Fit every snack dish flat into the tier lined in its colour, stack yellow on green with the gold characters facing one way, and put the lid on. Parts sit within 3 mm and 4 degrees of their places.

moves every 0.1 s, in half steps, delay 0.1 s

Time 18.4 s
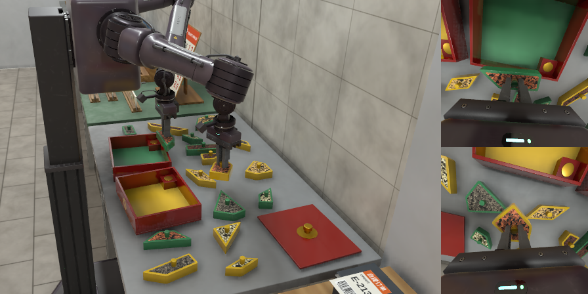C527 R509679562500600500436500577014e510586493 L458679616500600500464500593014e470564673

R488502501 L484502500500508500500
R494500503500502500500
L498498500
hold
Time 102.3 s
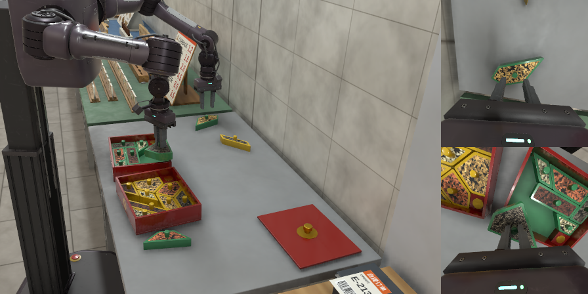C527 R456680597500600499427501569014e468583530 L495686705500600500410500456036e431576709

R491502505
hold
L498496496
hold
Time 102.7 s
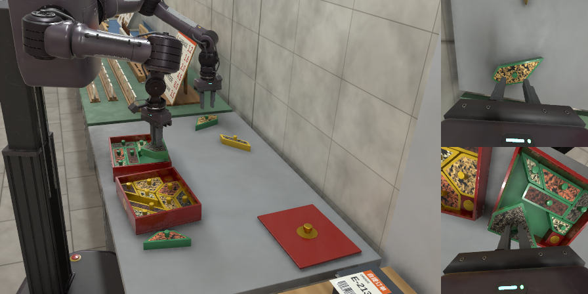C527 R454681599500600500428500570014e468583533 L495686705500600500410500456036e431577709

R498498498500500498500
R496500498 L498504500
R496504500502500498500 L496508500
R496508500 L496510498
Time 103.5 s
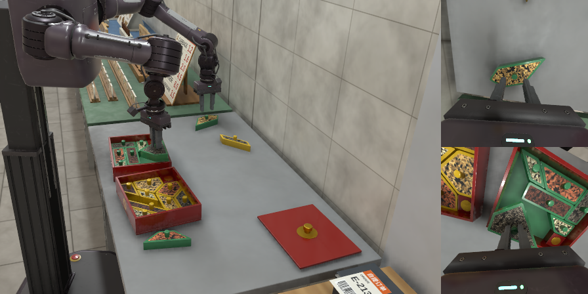C527 R454684600501600500428501570014e467584534 L495689705500600500410500456036e432578708

R500520498 L498518498
R498518498 L498516498
R498518498 L496514498
R500520498 L498514498
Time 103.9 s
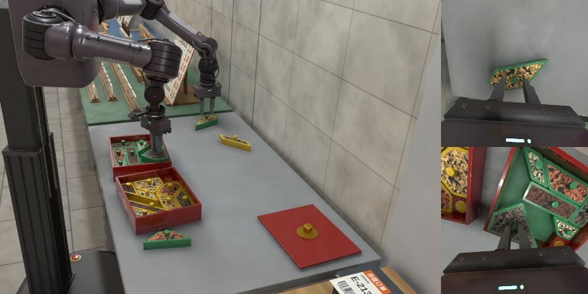C527 R454688600501600500428500570014e467587534 L495694705500600500410500456036e434580707

R500520496 L498514498
R500520496 L498510496
R500520496 L498504496
R500516498 L498502498
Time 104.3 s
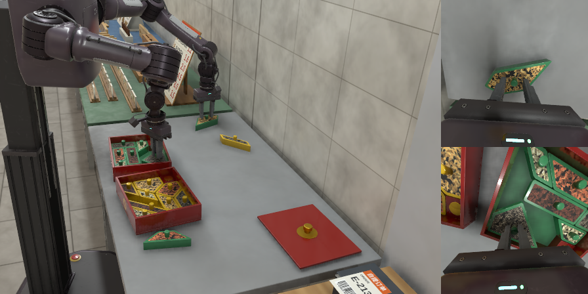C527 R454693599501600500428501570014e466590535 L495697705500600500410500456036e435582706

R500512498500500500510 L498502500500500500464
R498504498500500500508 L498502498
hold
hold
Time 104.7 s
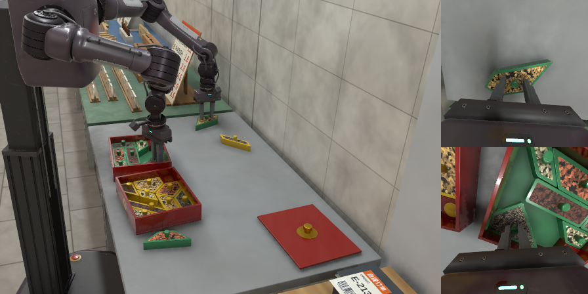C527 R454696599501600500428501570014e466592535 L495698705500600500410500456036e435582705

R498500498
hold
hold
hold
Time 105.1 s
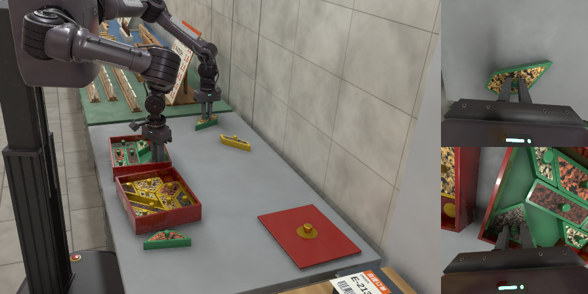C527 R454696599501600500428501570022e466592535 L495698705500600500410500456014e435582705

R498496498 L498494498
R498480498e504484500 L498482498
R498464498e506476497 L498466498
R498456498e505474495 L498444498
R497456494500500500514 L496428497
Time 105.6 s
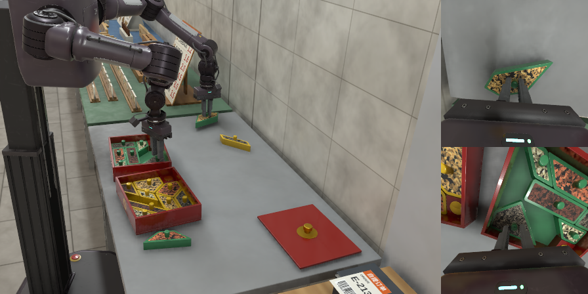C527 R454691600501600500428500570022e467589535 L495694705500600500410500456014e434581707

R500468484500498500500 L490426487500498500500
R502486466500494500500 L483438472500496500500
R509492437500486500500 L469460445500494500500
R515494410500478500500 L456482419500492500500
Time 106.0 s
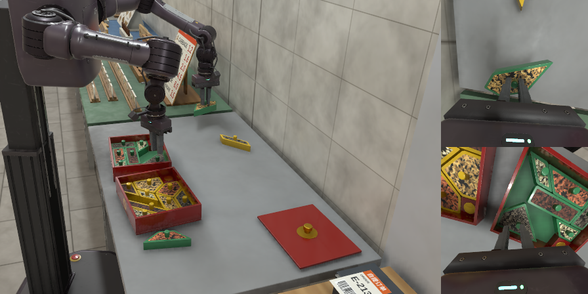C527 R455686594501600500426500567027e467585530 L492680701501600500411501454014e428575710

R519496391500474500500e491466404 L446492404500490502500
R518496385500472500500e482462399 L444492400500490502500e498498502
R518496383500472500500e470468399 L444494400498490500500e506496499
R518498383500472500500e462468398 L442496400498490500500
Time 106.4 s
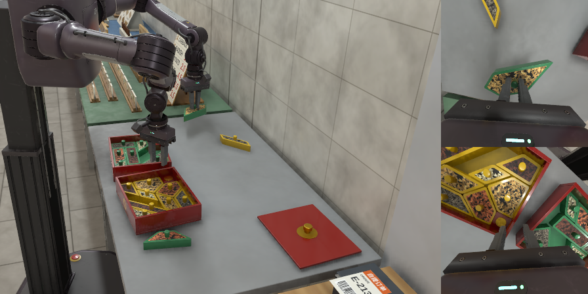C527 R459685570501600501414500551036e465578510 L481678680500600501415500448014e424574712

R518498385500472500500 L440498400500490500500
R518498385500472500500e436492399 L443498398500488500500
R518500385500472500500e421512399 L443498398498488500500
R520502383498472498500e421510411 L443498398500490500500
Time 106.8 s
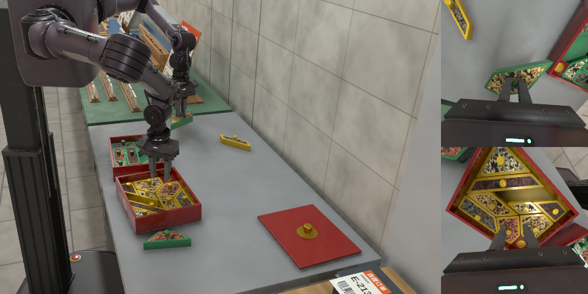C527 R464684545500600501405500531036e453573486 L468678658500600500419500441014e428575711

R520502383498472498500e419508425 L441498398500490500500
R518502383500472500500e418504437 L442500400498490500500
R518504385500472500500e426502452 L442502402498488502500
R519504389498472500500e435508463 L446502404500488500500
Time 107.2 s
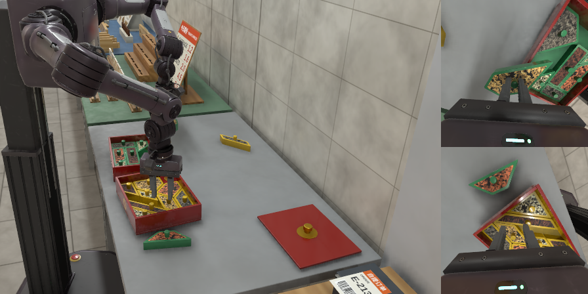C527 R468685519501600501401501511036e434575468 L456678635500600500424500435014e439578703

R516504399498474500500e449506474 L452504415500492500500
R512504418500480498500e464500484 L457504431500492500500
R510504448500486498500 L470504453
R503502473498492500500 L481504478498498500500
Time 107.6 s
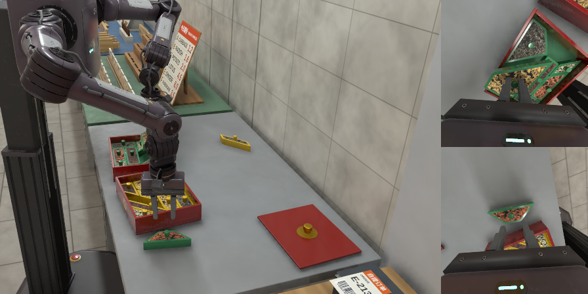C527 R472687498501600501400501493036e421576462 L446679617500600500429500430014e454583687

R501500492 L493500495
hold
R498498502
L498498500
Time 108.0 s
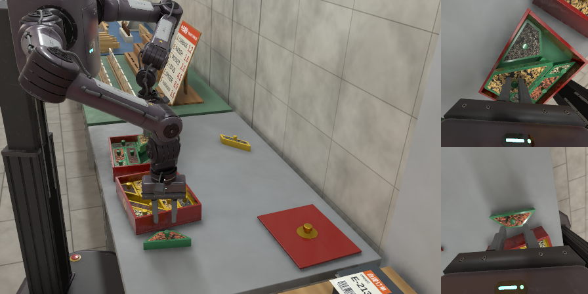C527 R472687496500600501400501491036e421576462 L445680616500600499429500429014e455584684

hold
hold
L498500504
R498498504
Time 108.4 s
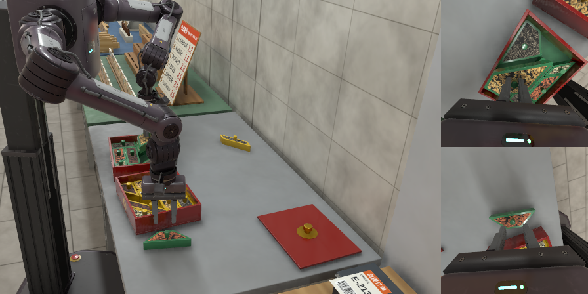C527 R472687496500600501400501491036e421576462 L445680616500600500429500429014e456584684

L500500504
hold
hold
hold
R498502500 L494502501502498500500
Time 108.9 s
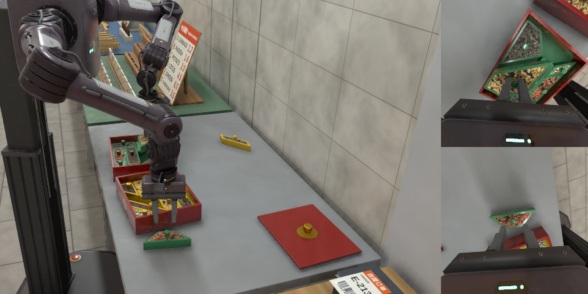C527 R472687496500600501400501491036e421576462 L445680616500600500429500429014e455584684

R500508502 L494506501
R502510502 L496510500500498500500
R502510500 L496514502
R502512500 L497518504
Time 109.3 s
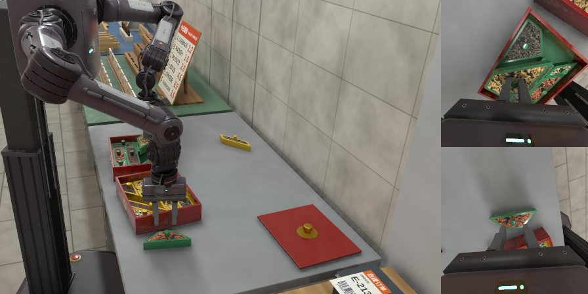C527 R473689496500600501400500491036e422576462 L445681616500600500430500428014e456586683

R500516502 L498518502
R500518502 L500518500
R500516500 L500520502
R498514500 L498520502
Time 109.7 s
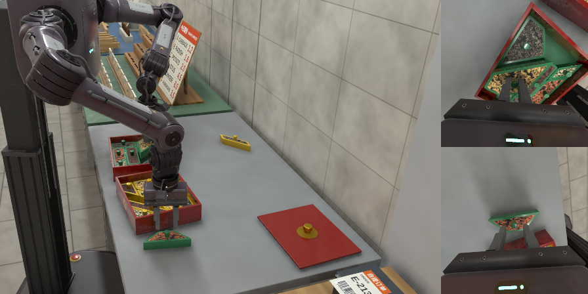C527 R474693496500600501400500491036e424577463 L445686616500600500430500428014e455588683

R498514502 L498520502
R498514502 L498520502
R498512502 L496520502
R498508502 L496520502
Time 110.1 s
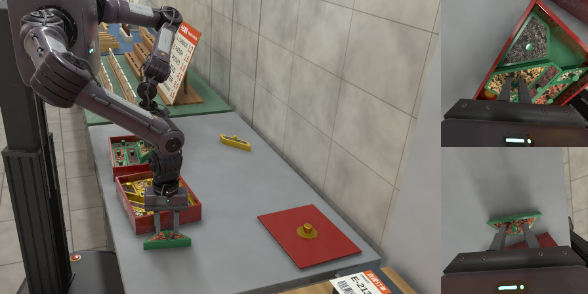C527 R474696496500600501400500491036e425579464 L445691616500600500430500428014e455591683

R498504502e504512503 L498518502
R498504500 L498516502
R498504500 L498512502
hold
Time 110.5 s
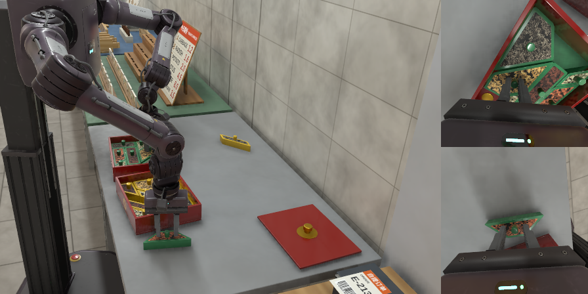C527 R474698496500600500400500491036e426580464 L445695616500600500430500428014e455593682

hold
hold
R498498502498500500464 L498502502500500500510
L498502502500500498508
R498498502500500500500
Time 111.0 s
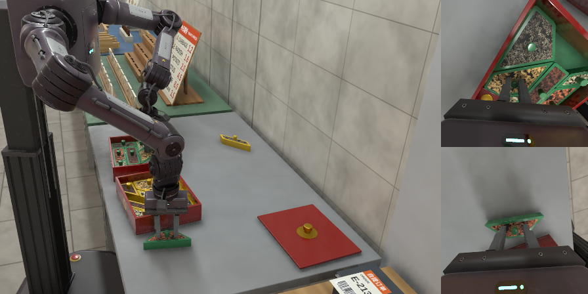C527 R474699496500600500400500491036e426580464 L445696616500600500430500428014e454594682

L498502502500500500500
hold
hold
hold
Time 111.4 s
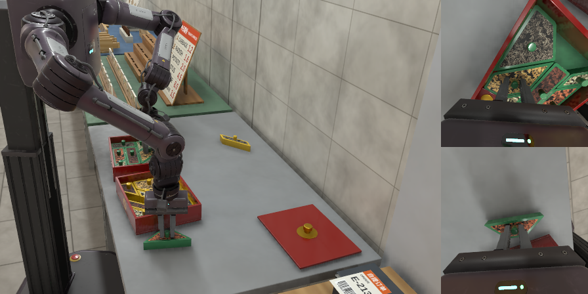C527 R474699496500600500400500491014e426581464 L445696616500600500430500428022e454594682

hold
R498490502 L498488502
R498476502 L498472502
R498456500 L496460502
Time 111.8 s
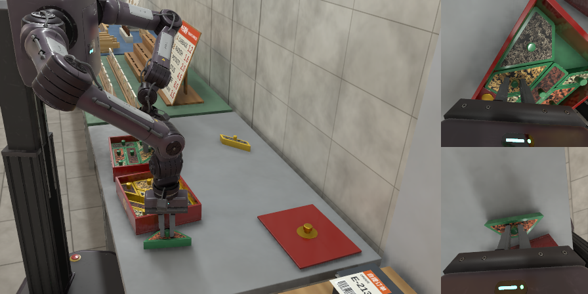C527 R474697496500600500400500491014e426580464 L445694616500600500430500428022e454593682

R496436500 L496454500
R495428509 L504460503500498500514
R488432522 L515478510500494500500
R479448547500498500500 L539490522500486500500e492480519
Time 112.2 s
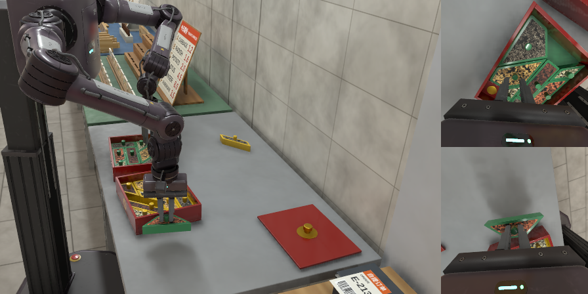C527 R473684497501600500400501491014e420577461 L446686617500600500431500428022e455589684

R467472578500496500500 L567494534500474500500e487476526
R458490602500496502500 L588494544500466500500
R453496612498496502500 L596494549500464500500
R451496615500496500500e569504536 L601496550500462500500
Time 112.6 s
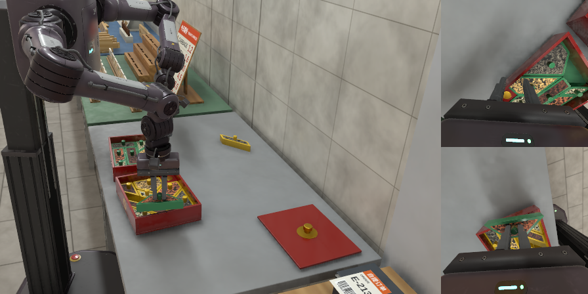C527 R466679515500600500401500489014e423576463 L462684624500600500448500415036e452584689

R450496617502496500500 L601498550500462500500
R449496615500496500500 L601496550502462498500
R449498615500496500500 L598496549502462498500
R449500615500496500500 L598500549500462500500e514496482
